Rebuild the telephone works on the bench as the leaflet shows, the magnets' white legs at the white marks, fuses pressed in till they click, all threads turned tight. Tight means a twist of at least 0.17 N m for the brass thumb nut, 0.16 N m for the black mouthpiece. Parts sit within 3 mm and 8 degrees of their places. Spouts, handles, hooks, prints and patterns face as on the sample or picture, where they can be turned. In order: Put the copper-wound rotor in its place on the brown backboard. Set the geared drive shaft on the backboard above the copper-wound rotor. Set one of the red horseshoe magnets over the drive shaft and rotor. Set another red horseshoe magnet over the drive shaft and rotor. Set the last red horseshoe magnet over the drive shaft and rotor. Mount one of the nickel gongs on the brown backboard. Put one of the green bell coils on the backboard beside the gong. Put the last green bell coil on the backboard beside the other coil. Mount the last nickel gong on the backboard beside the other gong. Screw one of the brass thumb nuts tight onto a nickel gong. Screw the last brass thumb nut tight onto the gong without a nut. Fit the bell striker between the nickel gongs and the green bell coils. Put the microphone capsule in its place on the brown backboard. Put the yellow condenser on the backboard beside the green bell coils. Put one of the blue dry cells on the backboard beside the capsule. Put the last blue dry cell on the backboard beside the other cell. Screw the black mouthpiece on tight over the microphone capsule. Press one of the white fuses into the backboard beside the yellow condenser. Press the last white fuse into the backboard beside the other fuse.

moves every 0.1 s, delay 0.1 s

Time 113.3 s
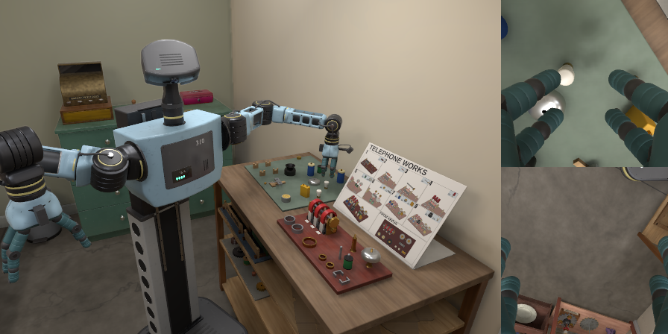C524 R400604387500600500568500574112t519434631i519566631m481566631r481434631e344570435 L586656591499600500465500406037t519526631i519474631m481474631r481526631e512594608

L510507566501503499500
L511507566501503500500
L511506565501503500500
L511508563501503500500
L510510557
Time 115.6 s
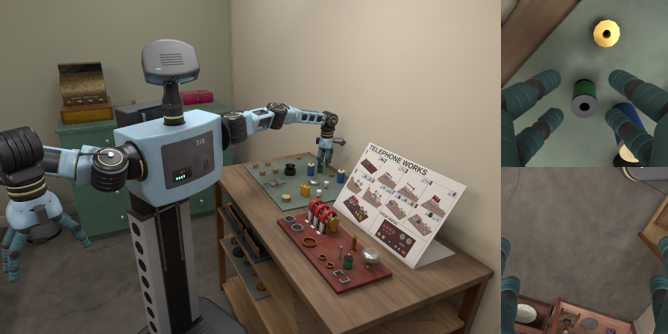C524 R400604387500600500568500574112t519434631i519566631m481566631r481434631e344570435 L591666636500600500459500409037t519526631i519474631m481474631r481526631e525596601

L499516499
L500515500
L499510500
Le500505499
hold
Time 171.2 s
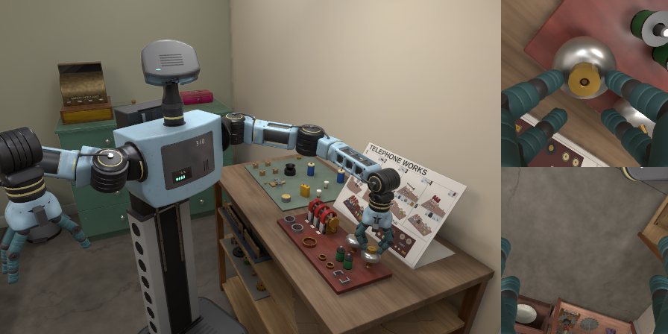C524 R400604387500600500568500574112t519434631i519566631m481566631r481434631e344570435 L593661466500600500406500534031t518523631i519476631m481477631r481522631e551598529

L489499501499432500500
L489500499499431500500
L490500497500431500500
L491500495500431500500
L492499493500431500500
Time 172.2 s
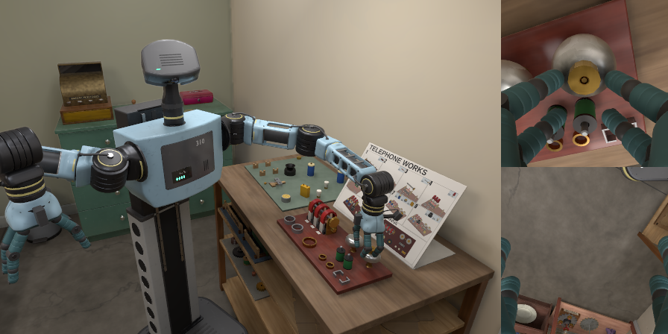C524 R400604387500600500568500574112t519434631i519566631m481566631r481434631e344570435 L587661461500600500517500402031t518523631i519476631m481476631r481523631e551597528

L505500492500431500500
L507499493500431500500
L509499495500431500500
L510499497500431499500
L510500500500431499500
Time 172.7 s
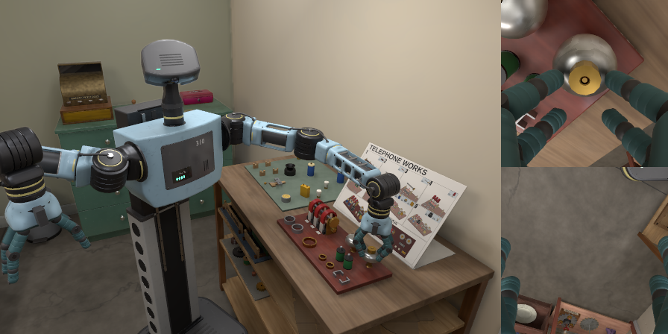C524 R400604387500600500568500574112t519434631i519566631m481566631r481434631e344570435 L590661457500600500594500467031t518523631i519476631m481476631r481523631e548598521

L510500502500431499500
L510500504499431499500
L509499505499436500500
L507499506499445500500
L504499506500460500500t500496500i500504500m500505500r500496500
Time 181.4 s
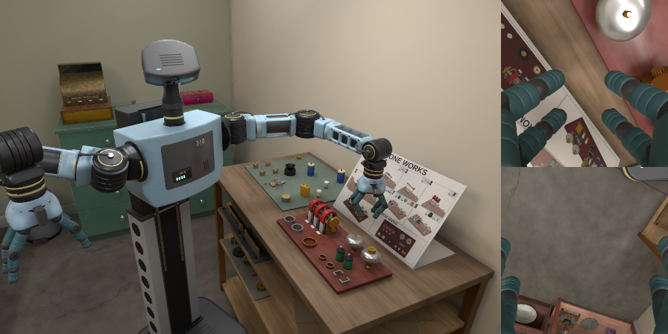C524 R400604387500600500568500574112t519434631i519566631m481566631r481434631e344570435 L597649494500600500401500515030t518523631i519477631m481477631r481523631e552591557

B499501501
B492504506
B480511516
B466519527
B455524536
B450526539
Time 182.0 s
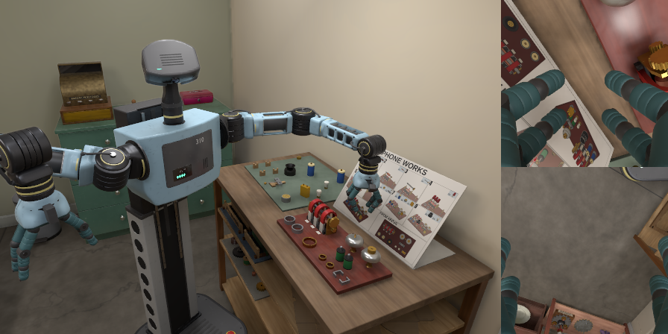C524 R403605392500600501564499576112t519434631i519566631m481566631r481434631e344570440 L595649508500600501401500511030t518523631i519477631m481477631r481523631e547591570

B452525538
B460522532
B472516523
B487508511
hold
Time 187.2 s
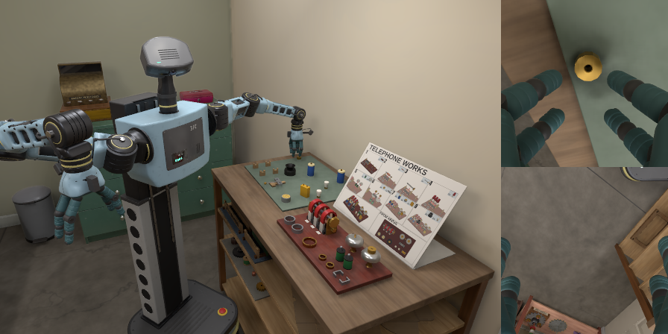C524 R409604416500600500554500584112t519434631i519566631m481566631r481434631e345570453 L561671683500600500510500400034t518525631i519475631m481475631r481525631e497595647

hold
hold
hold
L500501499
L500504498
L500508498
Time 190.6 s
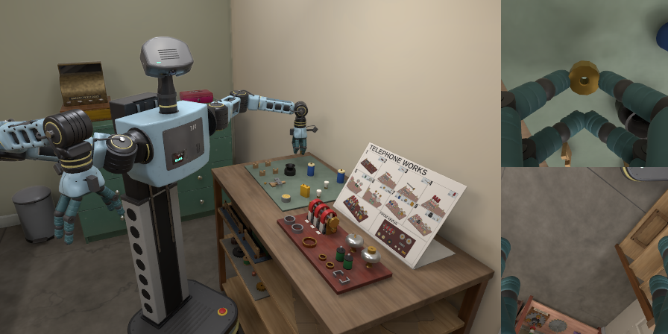C524 R409604416500600500554500584112t519434631i519566631m481566631r481434631e345570453 L561657652501600501510501400018t518517630i519482630m481494627r481506627e485592652

L497477451
L497488462
L498498474
L498503486
hold
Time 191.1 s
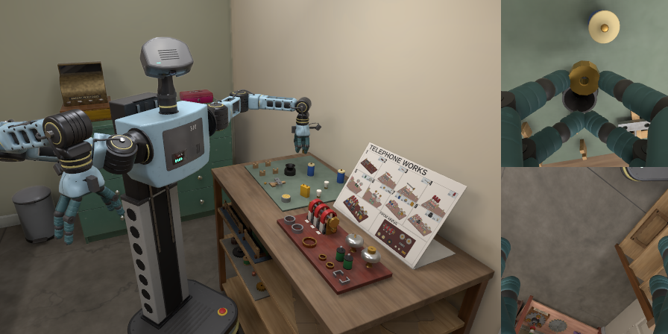C524 R409604415500600500554500584112t519434631i519566631m481566631r481434631e346570453 L561648633501600500510500400018t518517630i519483630m481494627r481506627e486592651

hold
hold
B501499500
B506495504
B516487512
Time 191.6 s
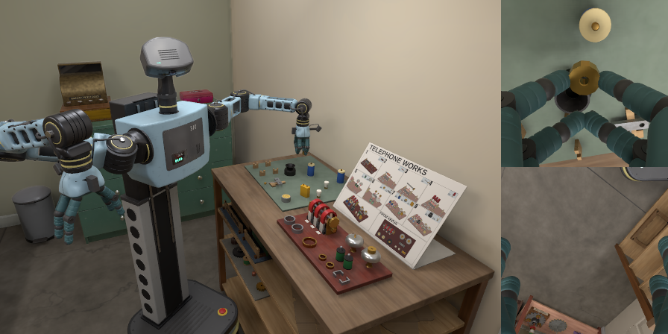C524 R409604415500600500554500584112t519434631i519566631m481566631r481434631e346570453 L561649631500600500510500400018t518517630i519483630m481494627r481506627e487592651

B528477521
B538469527
L502499494 B544464531
B546462533
B545463533
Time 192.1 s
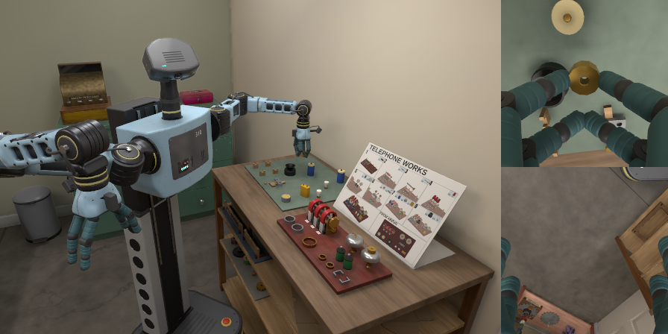C524 R428605393500600500547500589112t519434631i519566631m481566631r481434631e359570429 L560649622500600500518500402018t518517630i519482630m481494627r481506627e485592638

B541467530
B533473524
B522481517
B510491508
hold
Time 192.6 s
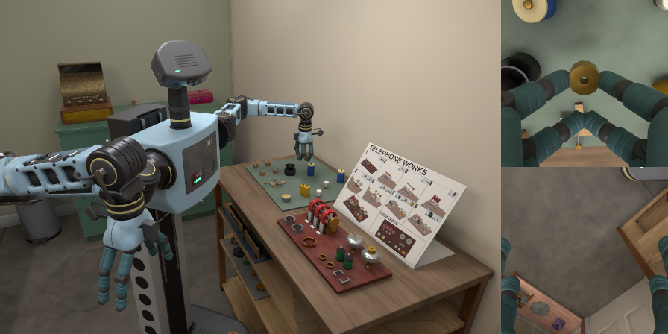C524 R449605372499600501538500592112t519434631i519566631m481566631r481434631e379570400 L560649612500600500527500404018t518517630i519482630m481494627r481506627e484592620

hold
hold
hold
hold
hold
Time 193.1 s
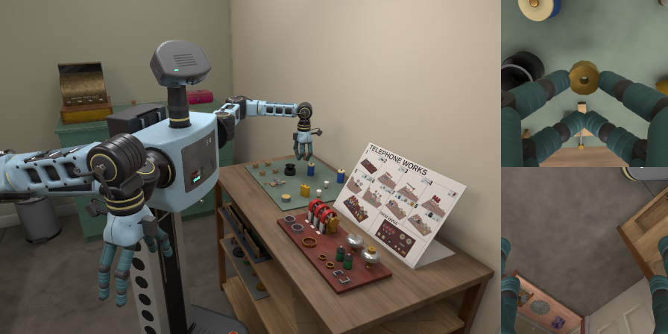C524 R448604374500600500538500592112t519434631i519566631m481566631r481434631e380570400 L560649614500600500527500404018t518517630i519482630m481494627r481506627e484592620

hold
hold
hold
hold
hold
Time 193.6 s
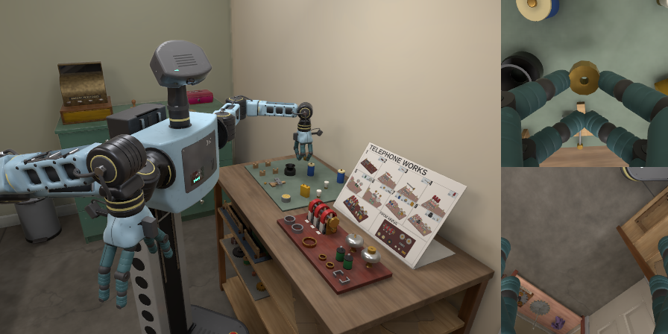C524 R448604374500600500538500592112t519434631i519566631m481566631r481434631e380570399 L560649613500600500527500404018t518517630i519482630m481494627r481506627e484592620

L500494495500498500500
L501489489500494500500
L504490475500486500500
L507495461500479500500
L509499447500472500500
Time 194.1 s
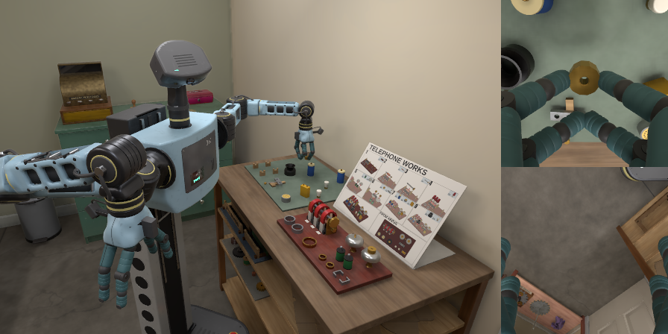C524 R448604374500600500538500592112t519434631i519566631m481566631r481434631e380570399 L561647608500600500537500407018t518517630i519482630m481494627r481506627e485592619

L510501440500468500500
L511501436499466500500
L511501435499465500500
L511501435499464500500
L510502435499464500500
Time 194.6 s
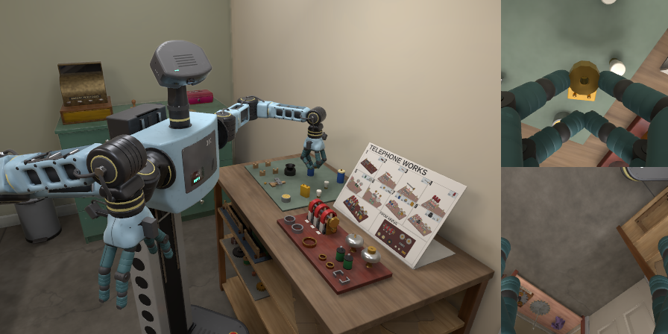C524 R449604374500600500538500592112t519434631i519566631m481566631r481434631e380570399 L567647581500600500576500436018t518517630i519482630m481494627r481506627e497592616

L511502435499464500500
L511501435499464500500
L511501435499464500500
L510501435499465500500e541500466
L510501435500465500500e540499461
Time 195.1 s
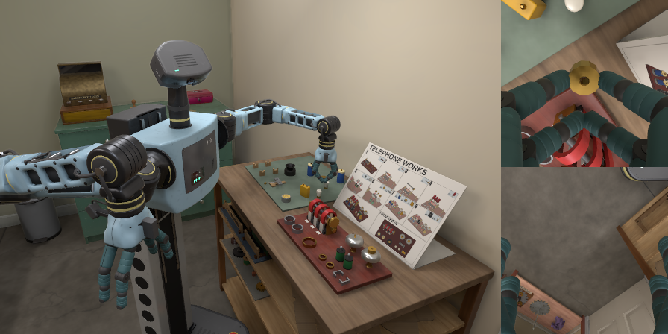C524 R449604374500600500538500592112t519434631i519566631m481566631r481434631e380570399 L573648552500600500599500485018t518517630i519482630m481494627r481506627e515593606

L511500436500465500500e537498458
L511501436500464500500e534500454
L511501436499464500500e531500451
L510501435499464500500
L510501435499465500500
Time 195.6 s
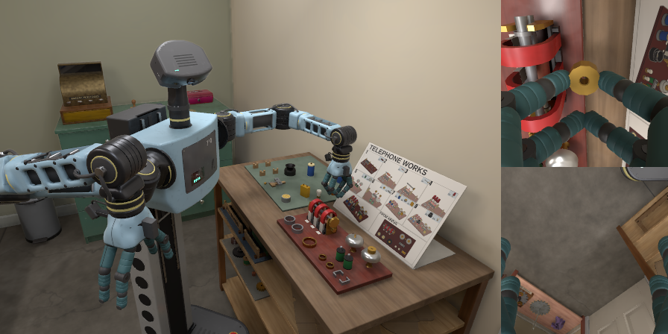C524 R449604374500600500538500592112t519434631i519566631m481566631r481434631e379570400 L579649524499600500592501538018t518517630i519482630m481494627r481506627e532593587

L510501436499465499500
L511501436499465499500i500525488
L511502437500465499500
L511504438500466500500
L509509444499469500500
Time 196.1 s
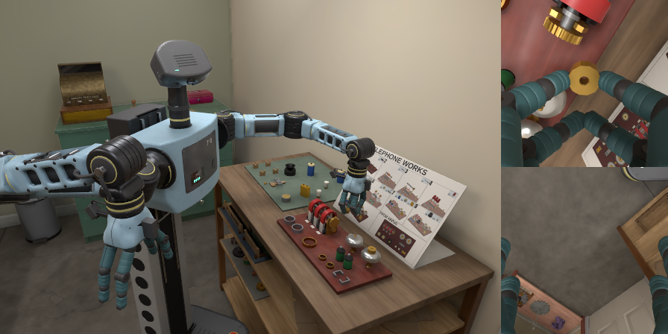C524 R449604373500600500538500592112t519434631i519566631m481566631r481434631e379570400 L585650495499600500560501580018t518517630i519483630m481494627r481506627e542594561

L508514453499473499500
L505518469499481499500
L503519484499489499500
L502514496
hold
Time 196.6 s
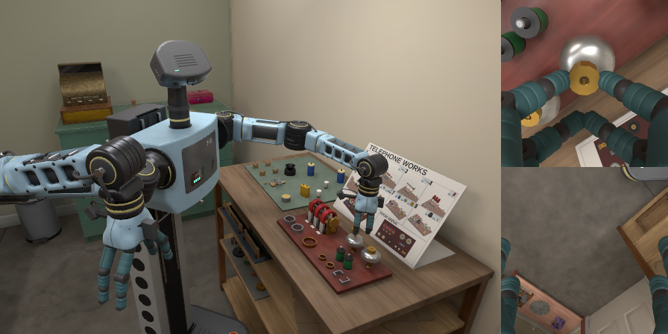C524 R448605373500600500538500592112t519434631i519566631m481566631r481434631e379570400 L588657478499600499532501595018t518517630i519483630m481494627r481506627e541596539

hold
hold
L499499501
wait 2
L499499503
L499499504
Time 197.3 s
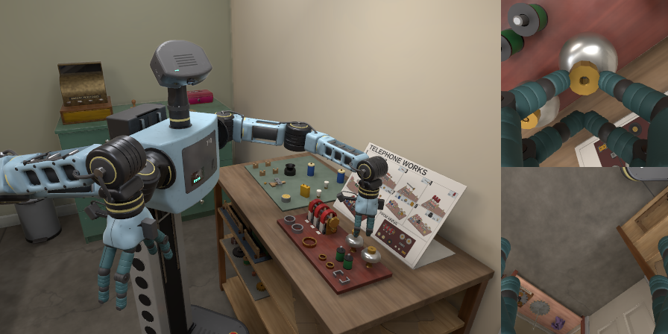C524 R448604373500600500538500592112t519434631i519566631m481566631r481434631e379570400 L589658478499600499532501595018t518517630i519483630m481494627r481506627e541597539

hold
hold
hold
L500501501501500501500
L500503501
L499507501501500501500
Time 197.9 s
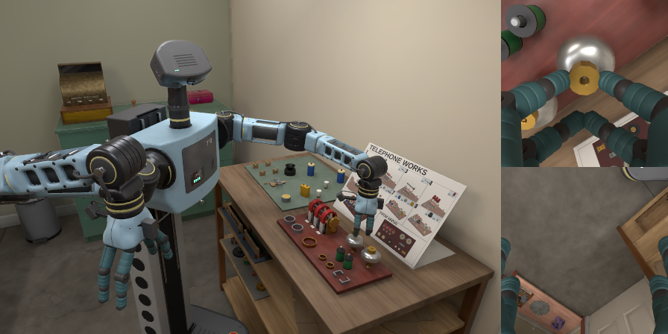C524 R448604373500600500538500592112t519434631i519566631m481566631r481434631e379570400 L589658479499600499532501595018t518517630i519483630m481494627r481506627e541597539

L499509502
L499508502
hold
hold
hold
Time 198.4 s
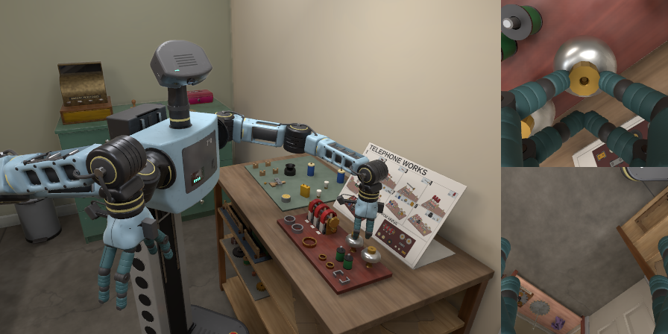C524 R449604373500600500538500592112t519434631i519566631m481566631r481434631e379570400 L589661479498600500532501595018t518517630i519483630m481494627r481506627e541599538

L498500499500514500500
L497500497500529501500
L495500495500547500500
L493500494500558500500
L491500495500564500500
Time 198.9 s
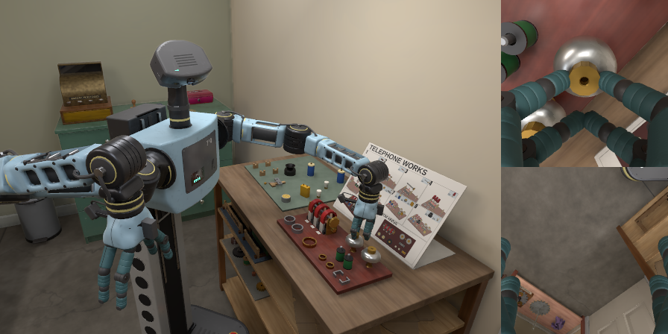C524 R448604373500600500538500592112t519434631i519566631m481566631r481434631e379570400 L588661478497600501558501582018t518517630i519483630m481494627r481506627e540599536

L489500497500566500500
L488500499500567500500
L488500501500567500500
L489500503500567500500
L489499505500567500500
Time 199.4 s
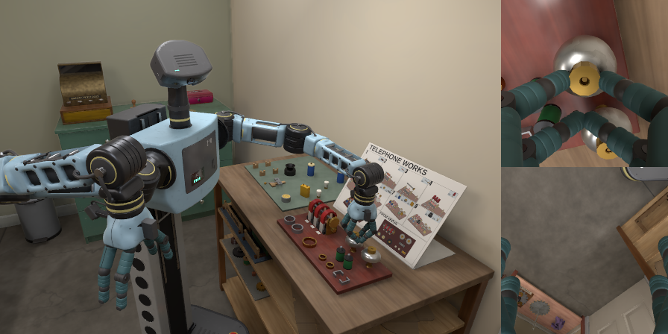C524 R449604373500600500538500592112t519434631i519566631m481566631r481434631e379570400 L584661476500600503600501495018t518517630i519483630m481494627r481506627e541598537

L490499507500567500500
L492499509500568501500
L494499510500567501500
L495499511500567501500
L497500512500567500500
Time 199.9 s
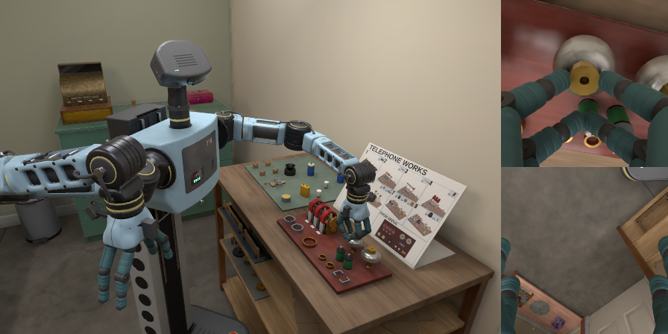C524 R448604373500600500538500592112t519434631i519566631m481566631r481434631e379570400 L580661478502600502547501412018t518517630i519483630m481494627r481506627e542598544

L500500512500567500500
L502500512500567501500
L504499511500567501500
L506499510500568501500
L507500508499568500500
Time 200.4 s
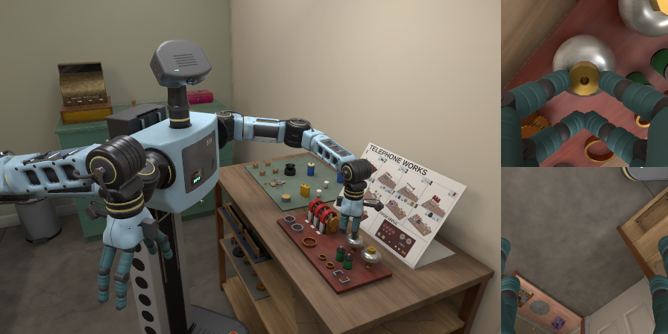C524 R448604373500600500538500592112t519434631i519566631m481566631r481434631e379570400 L580661483502600500449501414018t518517630i519483630m481494627r481506627e542598550

L509500506499567500500
L509500504500567500500
L510499502500567500500
L510499500500566500500
L508500499500559500500
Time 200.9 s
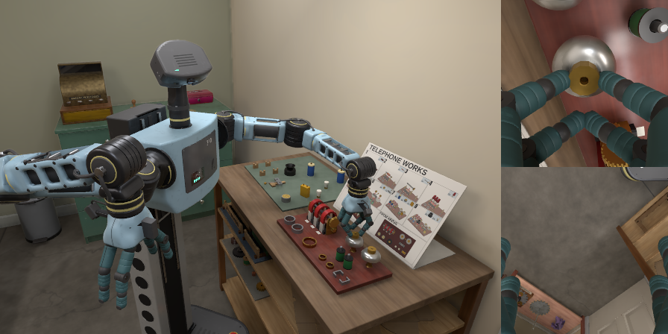C524 R449604374500600500538500592112t519434631i519566631m481566631r481434631e379570400 L584661485500600498400500499018t518517630i519483630m481494627r481506627e542598550

L506500498500548500500
L503499499500530500500
hold
hold
hold
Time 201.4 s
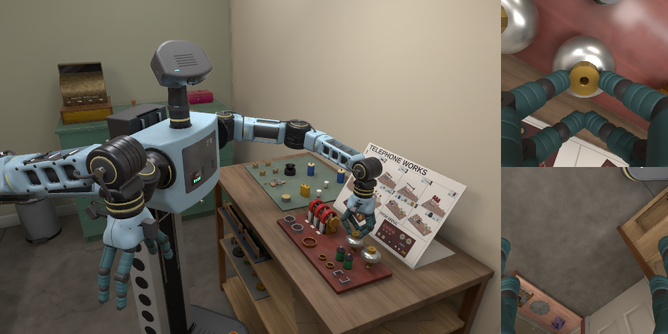C524 R449604373500600500538500592112t519434631i519566631m481566631r481434631e379570400 L587661484498600498419500559018t518517630i519483630m481494627r481506627e542598546

hold
Lt500492497i500513495m500506497r500494497
L499500501t500501500i500501500m500499500r500499500
Lt500502500i500498500m500498500r500502500
Lt500504500i500496500m500496500r500504500
Lt500504500i500496500m500496500r500505500
Lm500497500
Lt500501500i500499500m500492502r500508502
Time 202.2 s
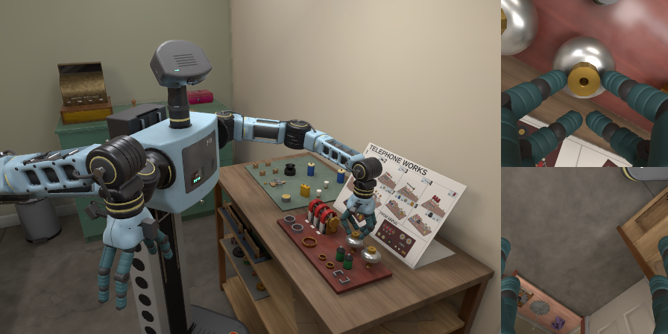C524 R448604373500600500538500592112t519434631i519566631m481566631r481434631e379570400 L587661484499600498419500559027t518521630i519478630m481490627r481510627e542598546

Lt500501501m500490503r500510503
L498499502500493499500i500499500m500490503r500510503
L497499503501479499500t500501501m500492503r500508503
L494499504502461499500
L491499504502446500500m500497501r500503501
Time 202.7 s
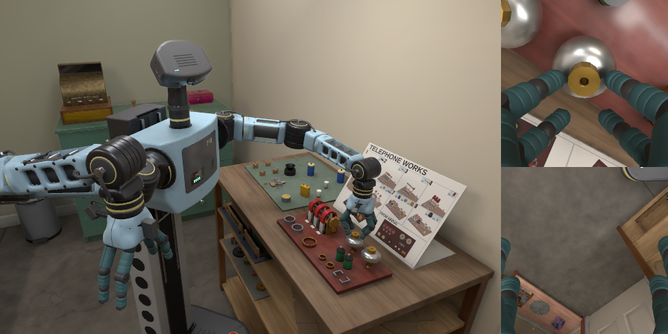C524 R448604373500600500538500592112t519434631i519566631m481566631r481434631e379570400 L586661484500600499412500547030t518523631i519477631m481479630r481521630e542598547

L489500503501436500500m500498500e501496505
L488500501500432500500
L489500499500430500500i500500501m500499500r500501500
L490499497500430500500
L491499494500430500500
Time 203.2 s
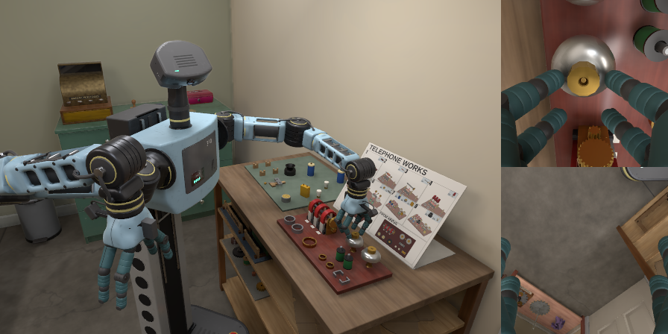C524 R448604373500600500538500592112t519434631i519566631m481566631r481434631e379570400 L582661484500600500412500453031t518523631i519476631m481477631r481523631e542597549

L492499492500430500500
L494500491500430500500
L497500491500430500500
L499500491500430499500
L501499491500430499500
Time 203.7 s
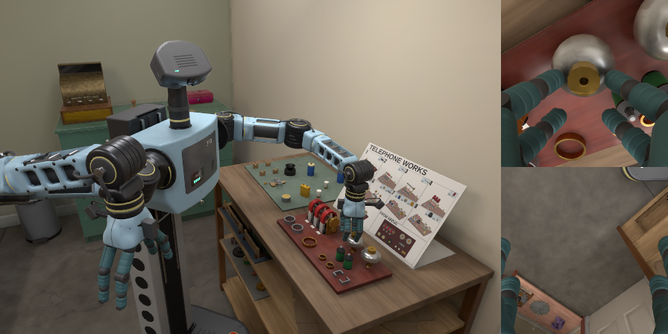C524 R448604373500600500538500592112t519434631i519566631m481566631r481434631e379570400 L580661480500600500499500400031t518523631i519476631m481477631r481523631e542597547

L503499491500430499500
L505499492500430500500
L507499493500430500500
L509499495500430500500
L510500498500430499500
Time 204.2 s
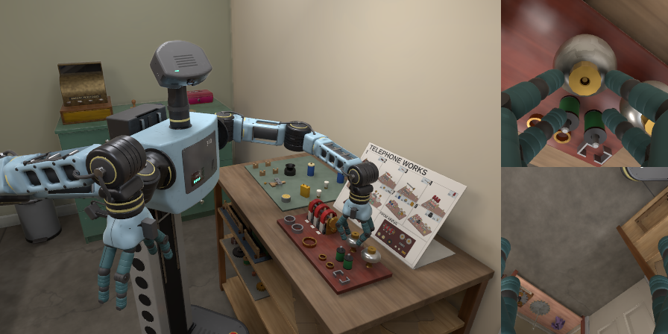C524 R448604373500600500538500592112t519434631i519566631m481566631r481434631e379570400 L582661476499600501588501452031t518523631i519477631m481477631r481523631e542598541

L511500500500430499500
L510500503500430499500
L510499505500430499500
L509499507500430499500
L507499508499430500500
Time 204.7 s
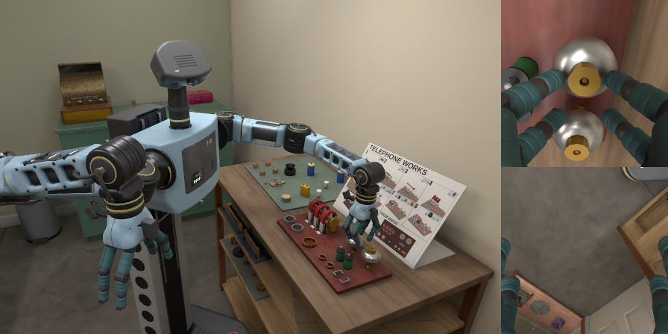C524 R448604373500600500538500592112t519434631i519566631m481566631r481434631e379570400 L587661476500600501584500554031t518523631i519477631m481477631r481523631e541598537

L506500509499436500500
L504500509500445500500
L502500508500460500500t500495500i500506500m500505500r500495500
L500499505500478500500
Lt500495500i500506500r500495500
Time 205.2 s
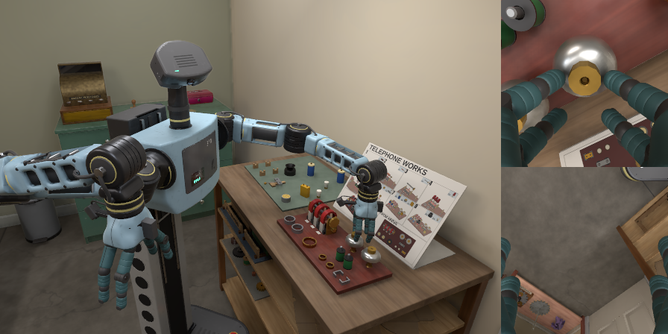C524 R448604373500600500538500592112t519434631i519566631m481566631r481434631e379570400 L589661480500600500516500599027t518521631i519479632m481478631r481522631e541599539

Lt500499500i500503500m500501500r500498500
Lt500492497i500513495m500511496r500488496
Lt500485494i500523490m500521491r500479491
Lt500483493i500526488m500523489r500477489
Li500524489m500516493r500485493
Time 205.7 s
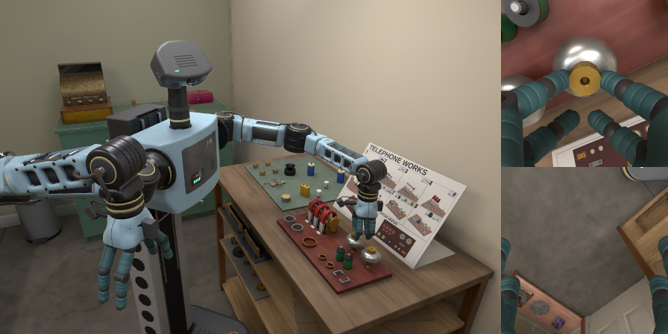C524 R449604373500600500538500592112t519434631i519566631m481566631r481434631e379570400 L589661480500600500513500599019t518518631i519483631m481493627r481507627e541599539

Lt500486495i500521491m500507497r500493497
Lt500488496i500519493m500505499r500495499
Lt500489496i500517493m500503499r500497499
Lt500490497i500515494m500502499r500498499
L499499500500507500500t500492498i500513495m500499500r500501500
L498499498500521500500t500493498i500512496m500498501r500502501
L497499496500539500500i500511496m500498501r500502501
L495499494500554500500t500494498i500510497m500498501r500502501
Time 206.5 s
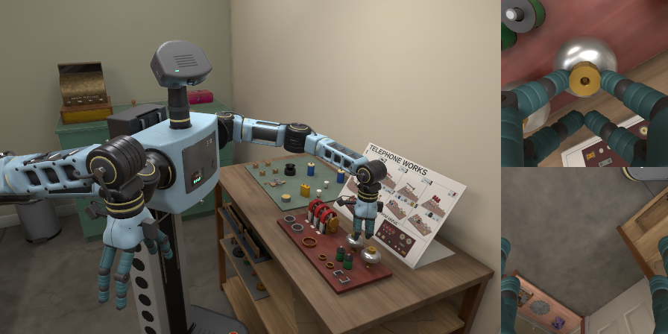C524 R448604373500600500538500592112t519434631i519566631m481566631r481434631e379570400 L589661479500600500527500596019t518518631i519483631m481492627r481508628e541599539

L493499493500564500500i500509497m500498501r500502501
L491499494500569500500m500498501r500502501
L489500496500570500500m500498501
L488500498500570500500i500509497
L488499501500570500500r500501500
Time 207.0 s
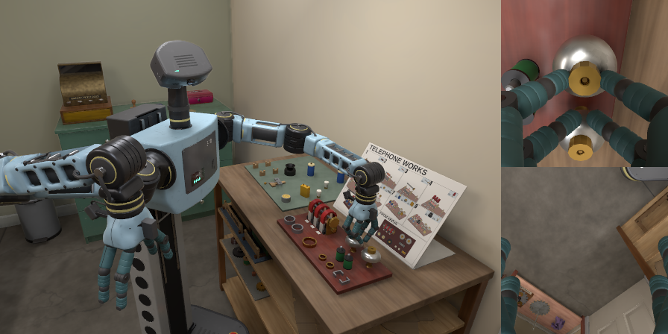C524 R448604373500600500538500592112t519434631i519566631m481566631r481434631e379570400 L586661476500600501595500531020t518518631i519482631m481490629r481510629e541599537

L488499503500570501500
L489499505500570501500
L490499507500570501500
L492499509499570500500t500493498i500510496m500501499r500499499
L493500511499571500500i500511496m500502499r500498499
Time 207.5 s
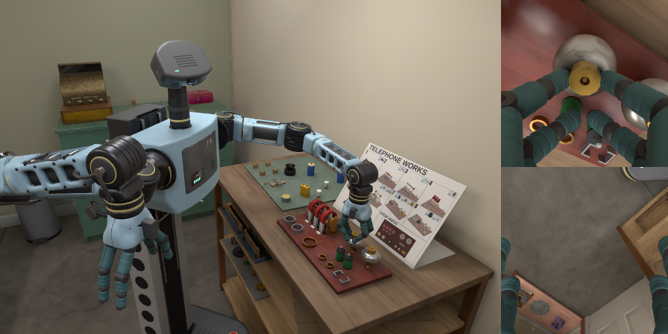C524 R448604373500600500538500592112t519434631i519566631m481566631r481434631e379570400 L581661477500600501573500431020t518518631i519482631m481489629r481510629e542598542

L495500512500570500500
L498500513500570500500i500512496e502497510
L500499512500570500500t500493498e501497510
L503499512500570501500e500496509
L504499511500571500500
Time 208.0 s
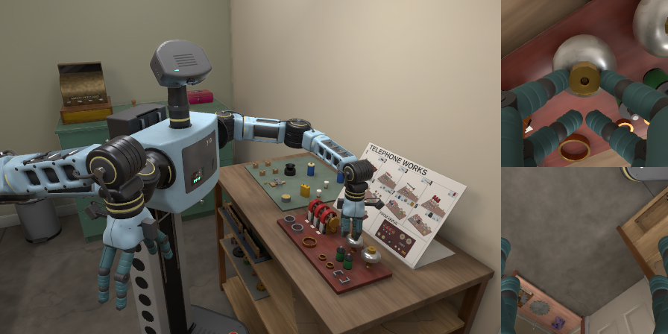C524 R448604373500600500538500592112t519434631i519566631m481566631r481434631e379570400 L580661481500600500474500403020t518518631i519482631m481491628r481509628e542598548

L507499510500571500500
L508499508500570500500
L509499506500570500500t500494498i500510496m500499500r500501500
L510499503500570500500
L511500501500571500500i500510497
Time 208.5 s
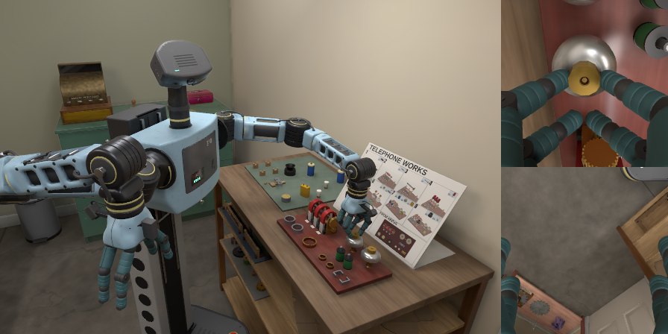C524 R449604373500600500538500592112t519434631i519566631m481566631r481434631e379570400 L583661485500600500403500477020t518518631i519482631m481491628r481509628e542597549

L510499499500565500500i500511496m500501500r500499500
L508499498500556500500t500492498i500513496m500502500r500498500
L505499498500540500500m500503499r500497499
L502499499500522500500
Lt500493498i500512496m500499500r500501500
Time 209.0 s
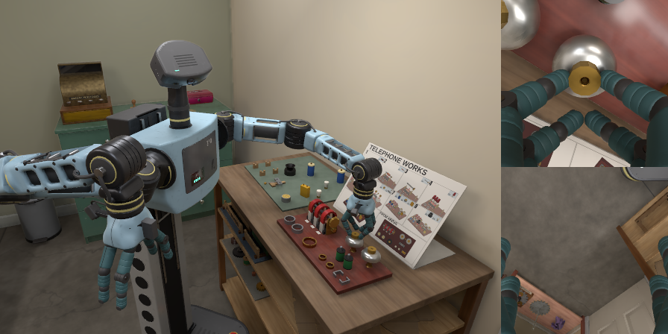C524 R449604373500600500538500592112t519434631i519566631m481566631r481434631e379570400 L587661484500600500418499557019t519518631i519482631m481492628r481508628e542597546

Lt500494498i500509497m500497501r500503501
Lt500496499i500508498m500495502r500505502
Li500507498
Lt500498499i500504499m500499500r500501500
Lt500499500i500501500m500503499r500497499
Lt500502500i500498500m500501499r500499499
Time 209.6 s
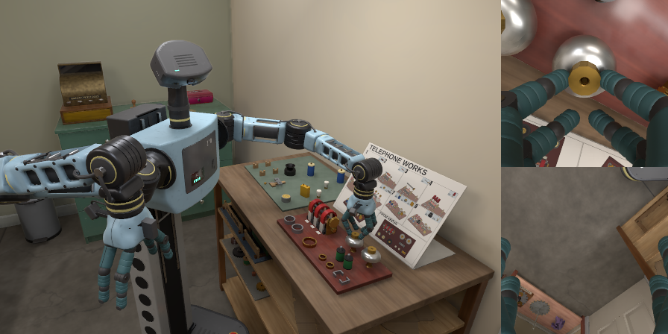C524 R449604373500600500538500592112t519434631i519566631m481566631r481434631e379570400 L587661484500600501420499560021t519519631i519481632m481490629r481510628e542597545

Lt500504500i500496500m500498500r500502500
Lt500506500i500494500m500492501r500508501
Lt500504500m500490502r500510502
Li500498500m500490502r500510502
Lr500507502
L498500503500493500500i500501499m500495501r500505501
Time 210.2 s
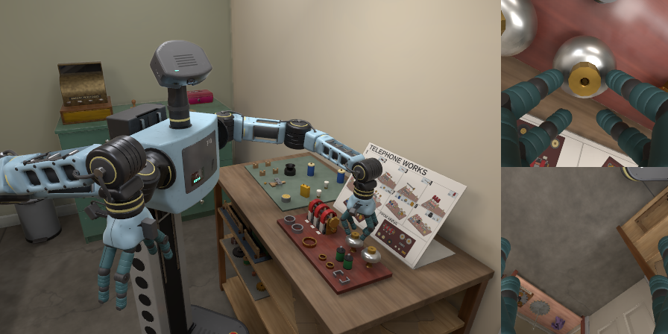C524 R448604373500600500538500592112t519434631i519566631m481566631r481434631e379570400 L587661484500600501420499560032t519524631i519476632m481480630r481519630e542597545

L497500504500479500500
L494500504500461500500
L491499504499445499500
L489499503500435499500
L488499502500431500500
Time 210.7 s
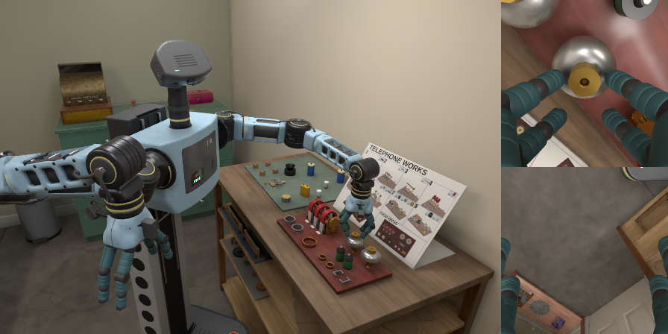C524 R448604373500600500538500592112t519434631i519566631m481566631r481434631e379570400 L585661485500600500401500515031t519524631i519477631m481477631r481523631e542597547

L489500499500430500500
L489500497499429500500
L491500494500429500500
L492499493500429500500e500499493
L494500491500429500500e499497492
